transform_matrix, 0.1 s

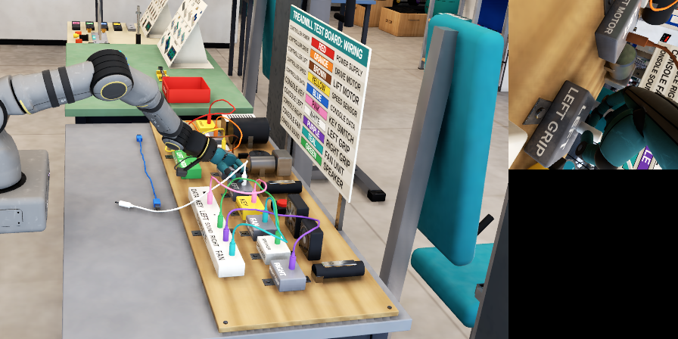R 665 142 854, 60 -62 -51, 67 73 -10, 3, tips 16 28 91, 17 48 92, 5 38 53. Base. Camera 242 -1388 1542, 26 89 -38, 97 -25 7
matrix: -0.437 0.671 0.598 0.665 0.281 0.734 -0.618 0.142 -0.854 -0.102 -0.510 0.854; gripper: 0.003; thumb: 0.016 0.028 0.091; index: 0.017 0.048 0.092; middle: 0.005 0.038 0.053
base: 0.000 0.000 0.000

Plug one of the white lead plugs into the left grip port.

matrix: -0.440 0.671 0.597 0.664 0.281 0.734 -0.618 0.142 -0.853 -0.104 -0.512 0.855; gripper: 0.004; thumb: 0.014 0.026 0.091; index: 0.015 0.050 0.092; middle: 0.006 0.038 0.053
